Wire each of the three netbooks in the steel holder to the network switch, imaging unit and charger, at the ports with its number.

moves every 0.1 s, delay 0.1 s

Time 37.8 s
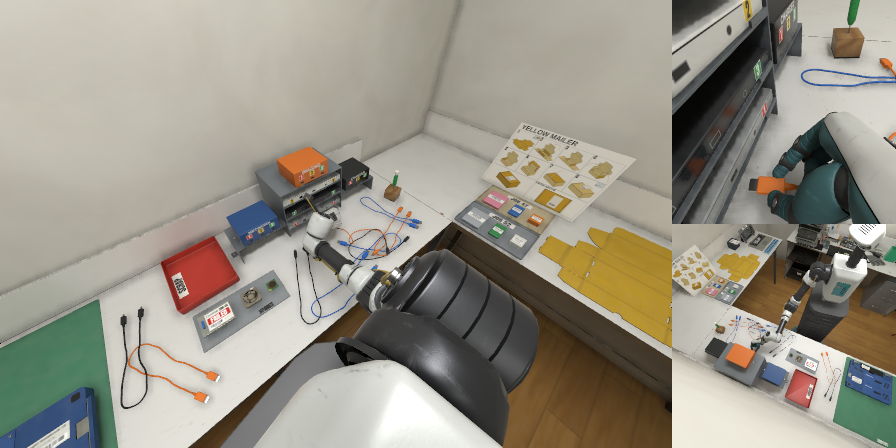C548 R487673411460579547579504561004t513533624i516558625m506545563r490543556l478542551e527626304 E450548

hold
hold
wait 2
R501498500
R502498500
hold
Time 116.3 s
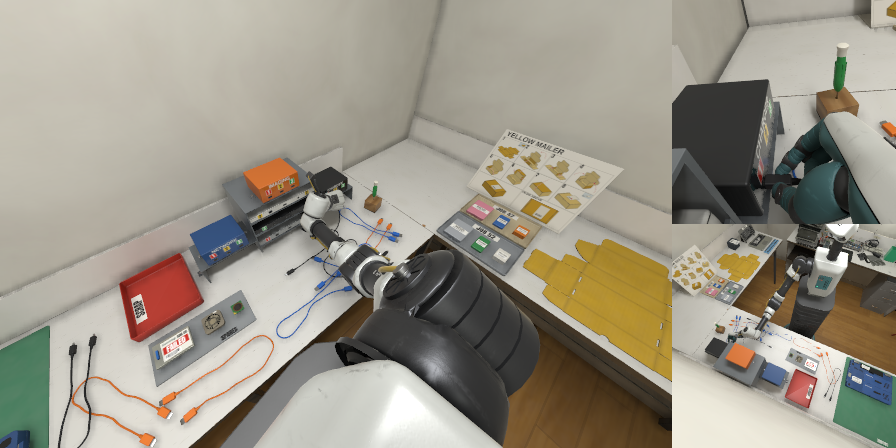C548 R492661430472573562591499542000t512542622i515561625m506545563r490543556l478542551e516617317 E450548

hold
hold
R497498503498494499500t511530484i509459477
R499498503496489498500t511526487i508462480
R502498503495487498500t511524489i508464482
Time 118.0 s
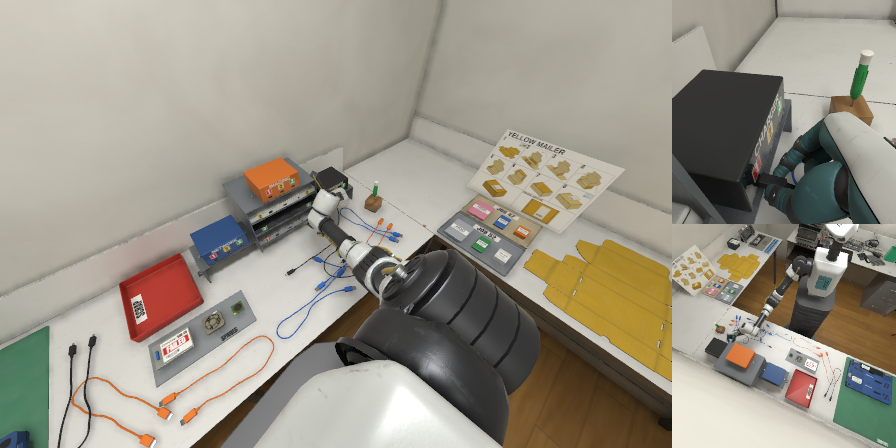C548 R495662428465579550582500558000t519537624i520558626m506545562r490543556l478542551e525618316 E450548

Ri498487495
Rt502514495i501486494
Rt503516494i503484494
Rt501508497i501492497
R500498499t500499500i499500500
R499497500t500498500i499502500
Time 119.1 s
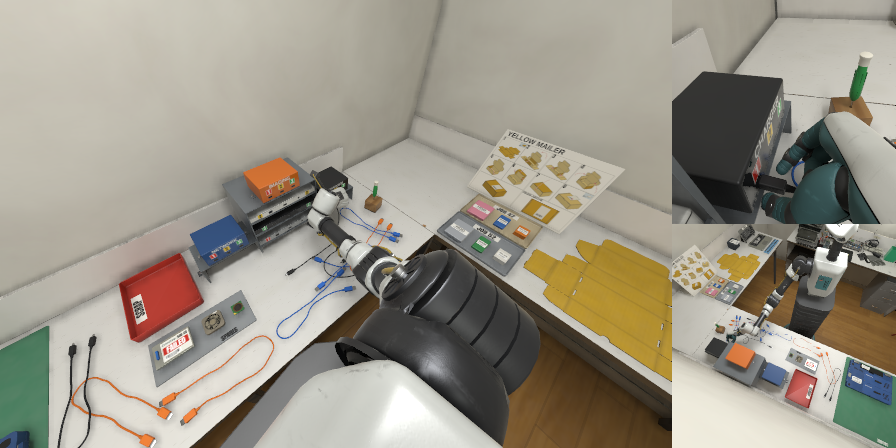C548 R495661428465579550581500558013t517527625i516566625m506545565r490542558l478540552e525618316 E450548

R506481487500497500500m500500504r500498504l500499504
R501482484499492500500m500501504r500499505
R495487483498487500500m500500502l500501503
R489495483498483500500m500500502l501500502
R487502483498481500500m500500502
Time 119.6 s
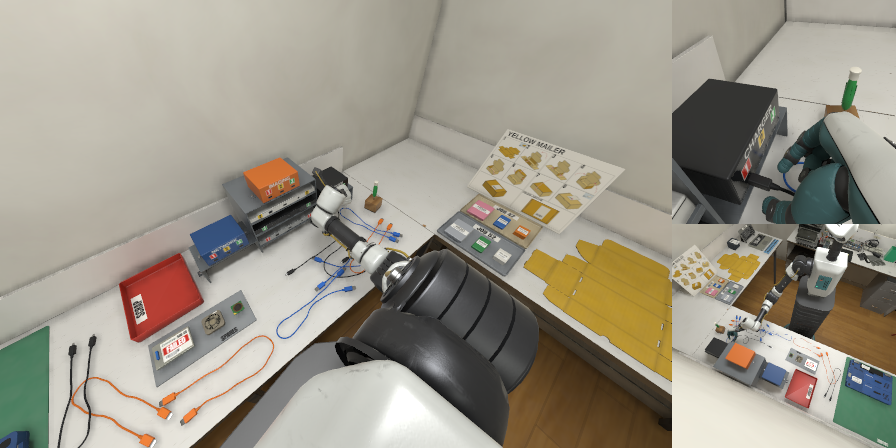C548 R495653421460579546576500565015t515526625i515567625m506544571r490540565l478539558e537619313 E450548

R486504483498480500500m500500502
R486504483498480500500
R486504482498480499500m500500501
R487505480498480500500
R487504480498480500500
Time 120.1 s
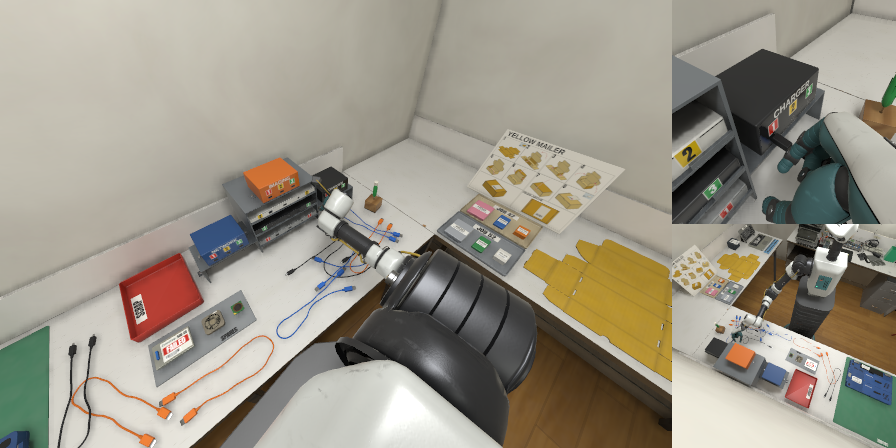C548 R488656412448581527549503587014t515526625i515567625m507544574r490540566l479539560e546619310 E450548

R487504478499480500500
R487504477499480501500
R488504475499480501500
R488504475499480501500
R487505474499480502500
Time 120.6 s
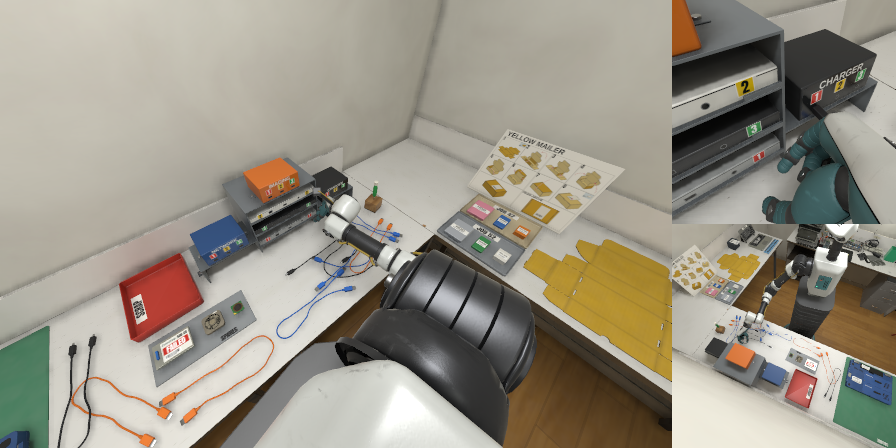C548 R481659401442581505516505599014t515526625i515567625m507544574r490540566l479539560e554617308 E450548

R487505472499480502500
R488506471500480502500
R489507469500480502500
R490507469501480502500
R490508467501480502500
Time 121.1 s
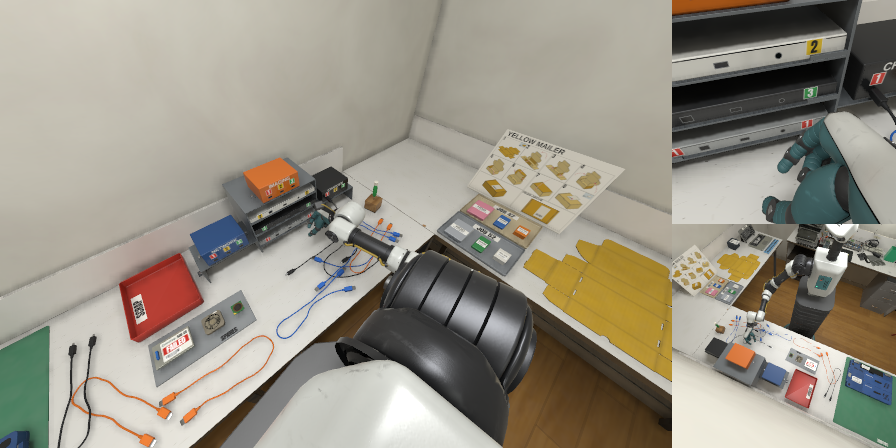C548 R475663386441579484481505598014t515526625i515567625m507544574r490540566l479539560e560615307 E450548

R491509466502480502500
R492511464502480502500
R493512466502482502500
R494514471501485501500
R495514479501489501500
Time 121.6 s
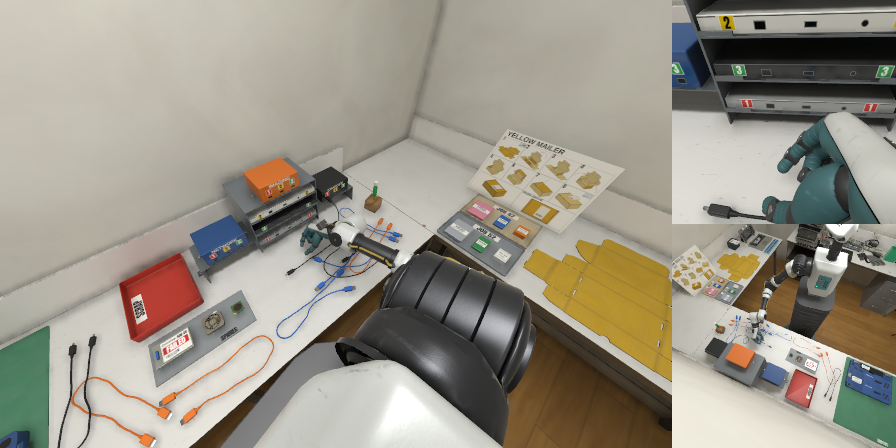C548 R471668368447578467449501586014t515526625i515567625m507544574r490540566l479539560e563615304 E450548

R496512488500494501500
R497509494500497500500
R498504497
hold
hold
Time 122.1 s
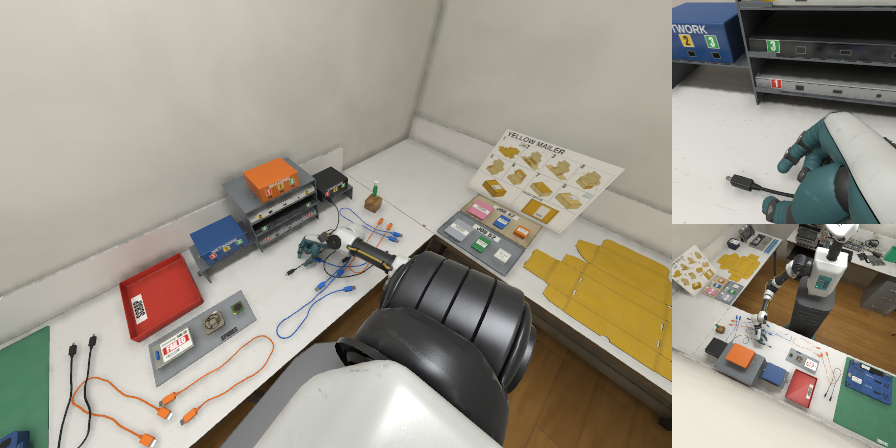C548 R470674362450578462440500580014t515526625i515567625m507544574r490540566l479539560e561617302 E450548

hold
hold
hold
R498499501
hold
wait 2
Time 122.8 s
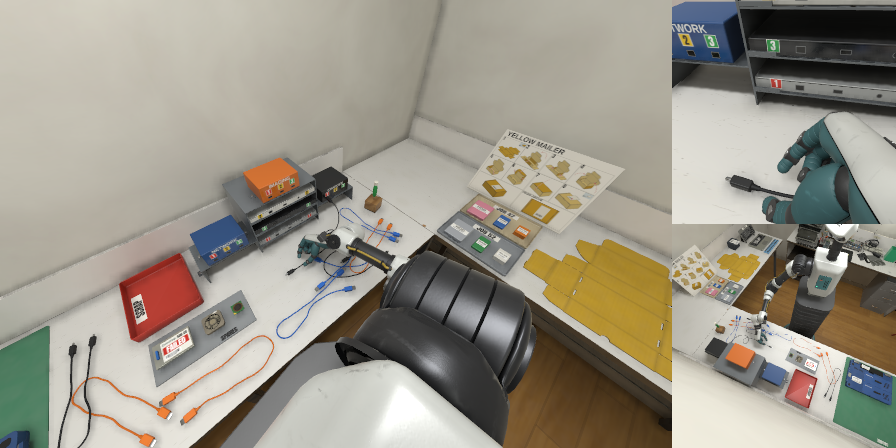C548 R470674362450578462440500580014t515526625i515567625m507544574r490540566l479539560e560618302 E450548

R492504494500501500500
R484509490
R479512487500501500500
R480512488500501500500
R484512489
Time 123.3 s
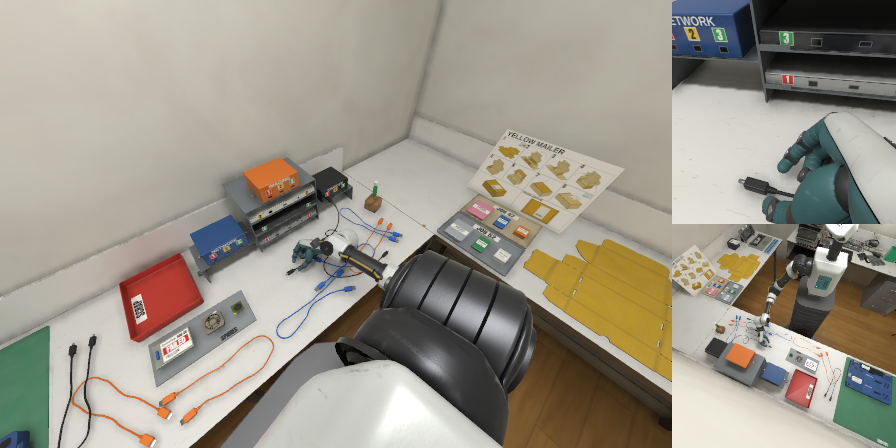C548 R464678359449578462441500581014t515526625i515567625m507544574r490540566l479539560e555622298 E450548

R489511492
R494509495
R496506498
R498502499
Rt500501499
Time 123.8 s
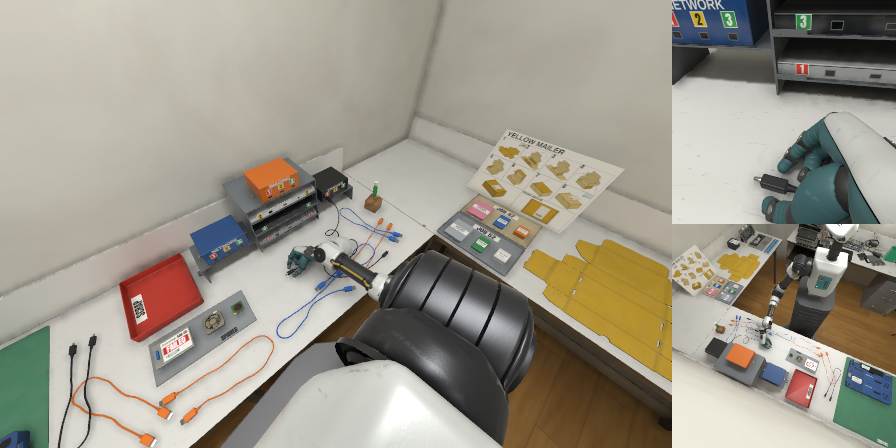C548 R459683356449577463441500581015t516526625i515567625m507544574r490540566l479539560e548626294 E450548

Rt499501499
hold
Rt499505500i500496500
Rt499504500
Rt499504500i500495500
Rt499504500i500495500
Rt499504500i500495500
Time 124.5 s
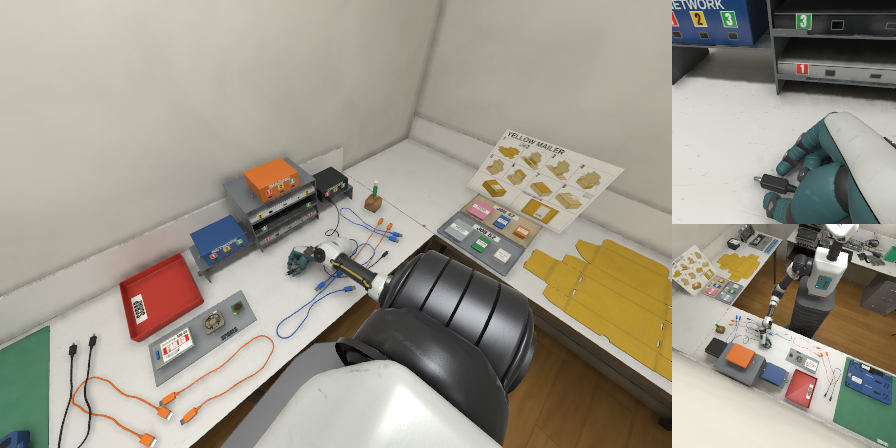C548 R459683356449577463441500581009t516530624i515564625m507544574r490540566l479539560e548626294 E450548

Rt499504500i500494500
Rt499505500i501494500
Rt499505500i501494500
Rt499503499i501496499
Rt499508497i501491496m500500499r500500499l500500498
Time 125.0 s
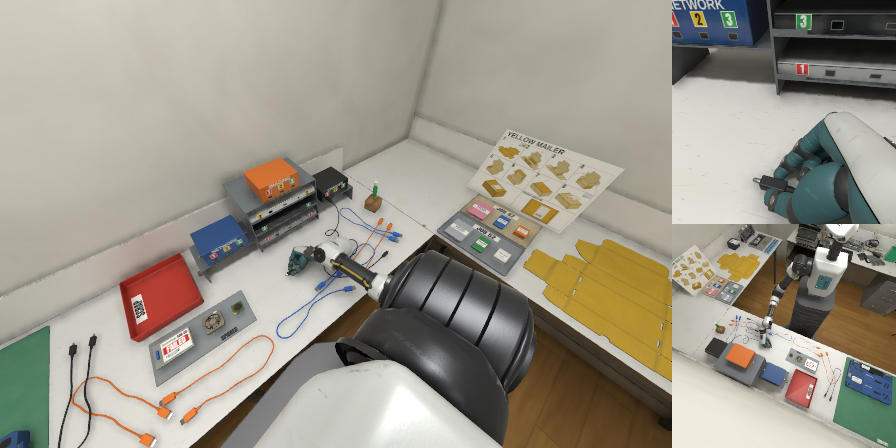C548 R459683356449577463441500581002t516534625i516558626m507544574r490540566l479539560e548626294 E450548

Rt500513495i502486494m500500497r500500497
Rt500515494i502486494l501500497
Rt500516495m500500497r500500497
R499497499t500515495m500500497r500500497l501501497
R499494500m500500497
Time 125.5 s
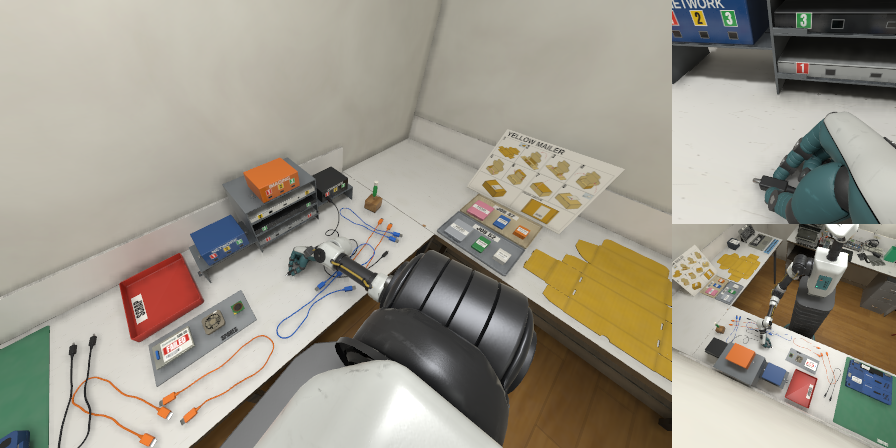C548 R459683356449577463441500581001t516534624i516556625m507544571r490540563l479539557e548626294 E450548

Rt500512496i502488496m500500497r500500497l500500498
Rt500508498i501492498m500500497l500500498
Rt501506498i501494498m500500497r500501497
Ri501493498m500500497l500501499
R500498499501501500500t501508498i501491497
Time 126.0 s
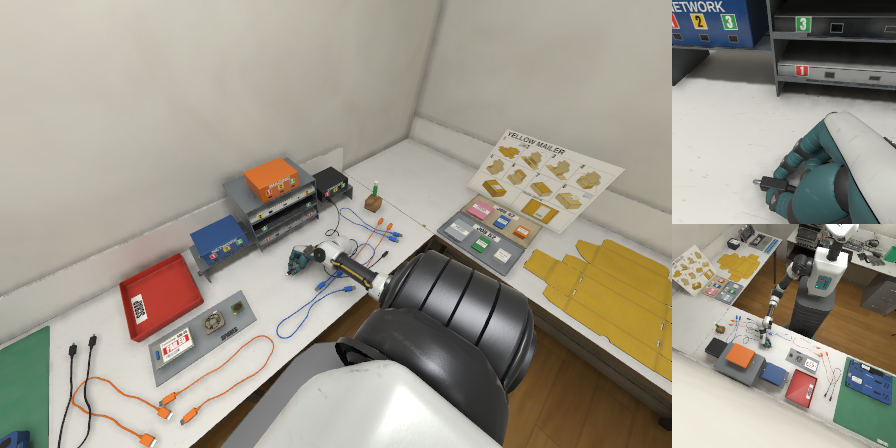C548 R459682356449577463441500581001t515534624i516557626m507544566r490540559l479540553e548626294 E450548

R502495501500504499500t501510497i502490496r500501499l500501499
R504491504500507499500t501511497m500501499l500501499
R508486508500512499500r500501499l500501499
R511482511500516499500l500501499
R513480512500518499500m500500499r499501499
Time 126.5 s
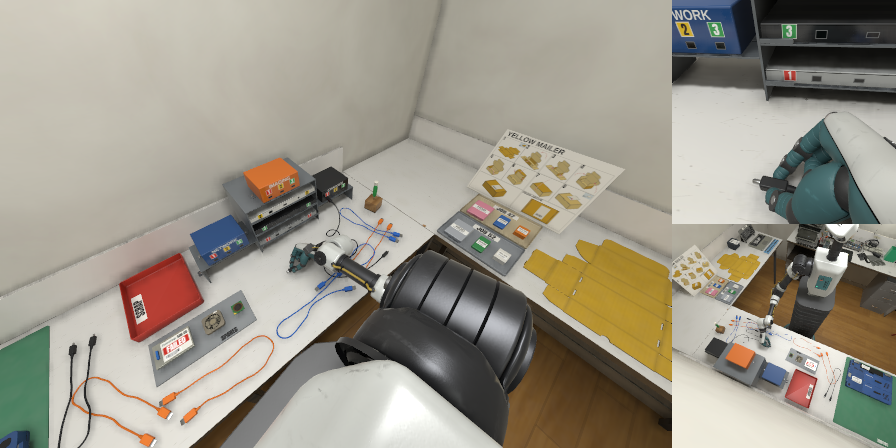C548 R462679359446578469452501588001t516535624i516557625m507545564r490542557l478541552e553626292 E450548

R513480512500518499500t502513496i502487496
R514481512499518499500t502515495i502485495
R514483512499518499500t502517494i502483493
R515485513500519499500t502519493i503481492
R515486513500519500500t503521492i504479491
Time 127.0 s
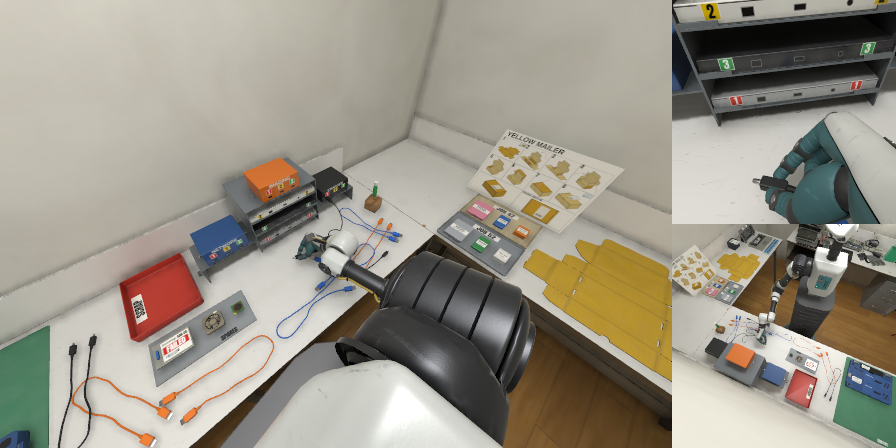C548 R469670365441579485478502598001t516535624i516556626m507545563r490542556l478542551e557625289 E450548

R514488514501519500500t503522491i504478490
R513491515501518500500
R511494516501518500500
R510497518501519500500t502518494i502481492r500501499
R507499519501519500500t502516495i501483493
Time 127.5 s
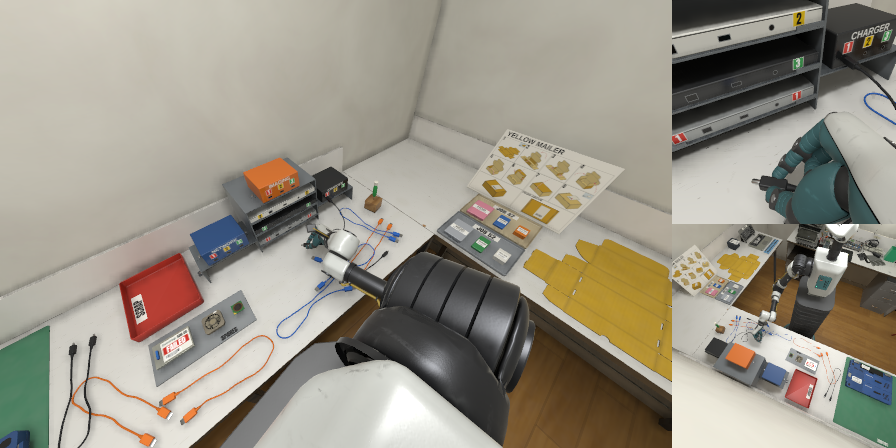C548 R476665374439579506511501599000t516536624i518556626m507545563r490542556l478542551e558625288 E450548

R504501519501518501500t502514495i502485494
R501504520501518500500t502513496i502488496
R499506520500519500500t502510497i502490497
R496506521500519500500t502511497i502489496
R494507521501518500500t501510497i502489496
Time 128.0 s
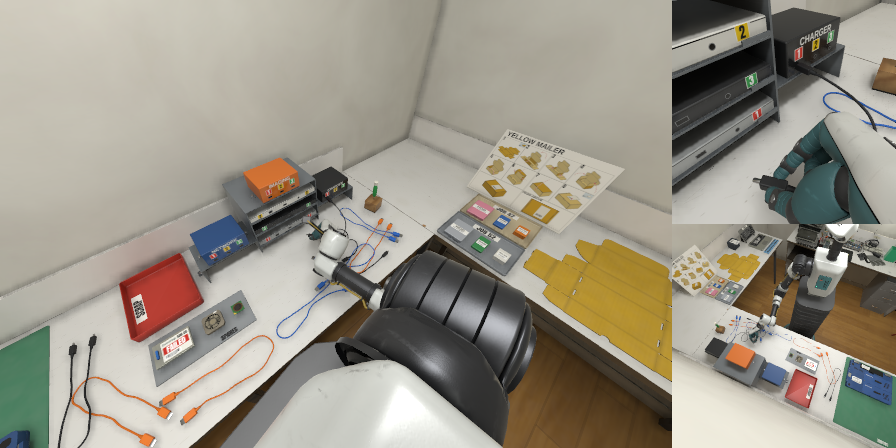C548 R479667385444579526542501591001t516535624i516557626m507545563r490543556l478542551e547629288 E450548

R491508520501518500500
R489507520501519501500
R488506520501519501500
R488506520501518500500
R489505516501515500500
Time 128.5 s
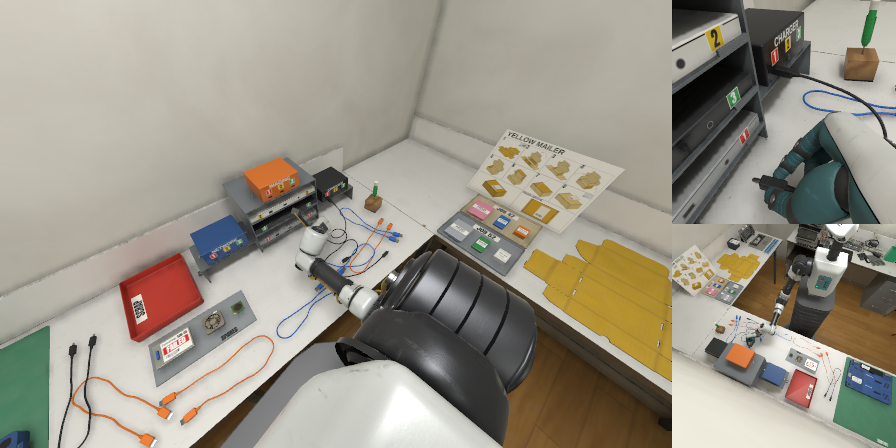C548 R475671397454577544569500572001t517535624i516557626m507545563r490543556l478542551e527630293 E450548

R491503512501511500500
R495502508500508500500
R496500505500505500500
R498499501500503500500
hold
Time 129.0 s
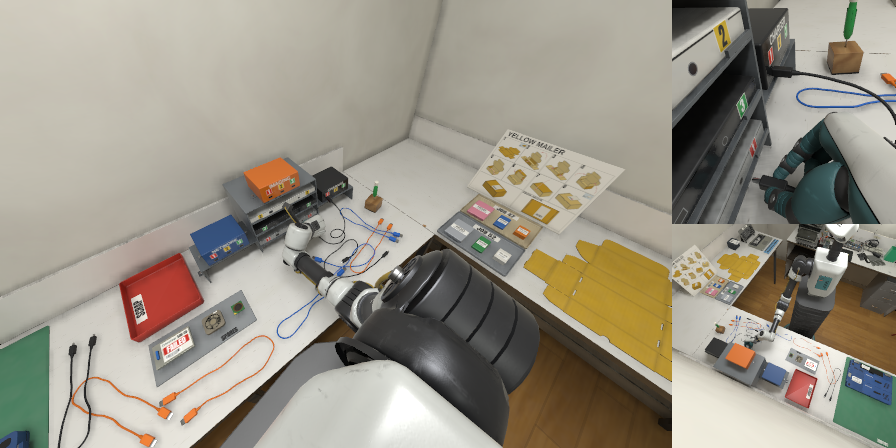C548 R472674403463577552582500558001t517535624i516557626m507545563r490543556l478542551e514628298 E450548

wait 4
R501498499
hold
hold
hold
R498497499499497499500
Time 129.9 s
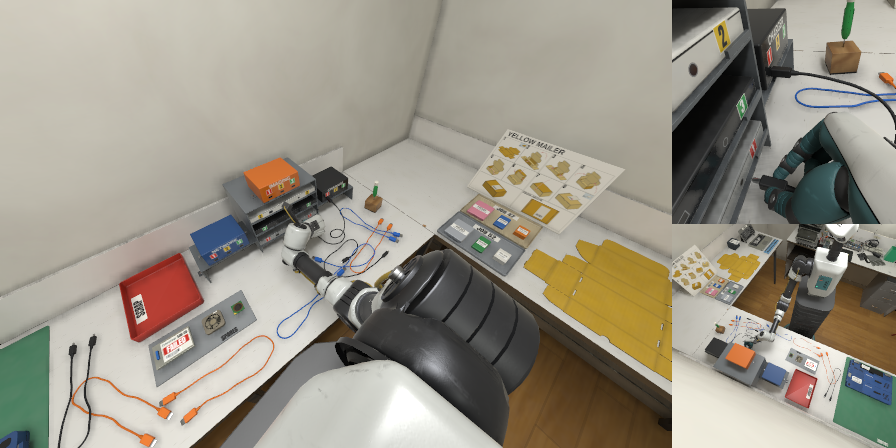C548 R472674403464577552582500557001t517535624i516557626m507545563r490543556l478542551e513627298 E450548

R496497500498495499500
R495497502499496499500
R496498503
R496498503
R497498502
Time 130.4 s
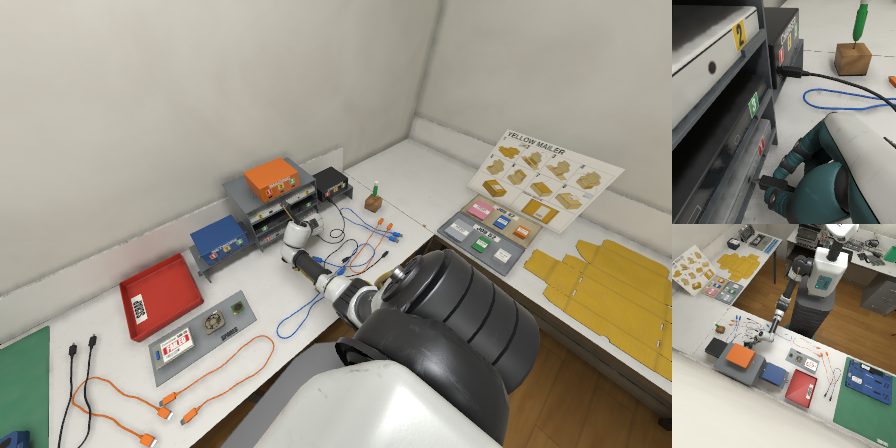C548 R470673405462579549579500561001t517535624i516557626m507545563r490543556l478542551e513627299 E450548

R497498502
R498498501500501500500
hold
Rt502511497i502488496
R499499500t502514496i502486495
